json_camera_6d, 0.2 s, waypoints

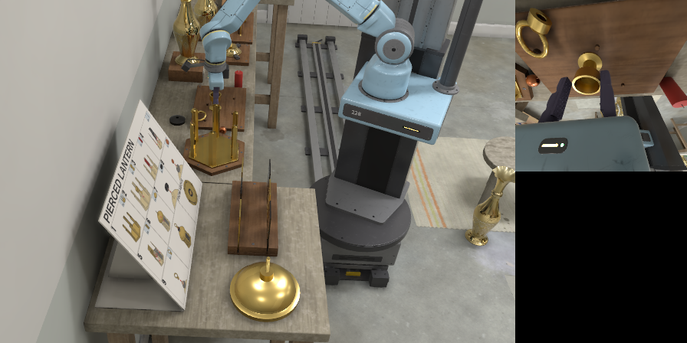R -138 -256 1759, -6 77 64, -12 -64 76, 46. Base. Camera 986, 6 -77 -63
{"arm": {"position": [-0.138, -0.256, 1.759], "rotation": [-0.990, 0.032, -0.134, -0.123, -0.640, 0.759], "gripper": 0.046}, "base": [0.000, 0.000, 0.000]}

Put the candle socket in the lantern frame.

{"arm": {"position": [-0.138, -0.256, 1.759], "rotation": [-0.990, 0.031, -0.134, -0.123, -0.639, 0.759], "gripper": 0.029}, "base": [0.000, 0.000, 0.000]}
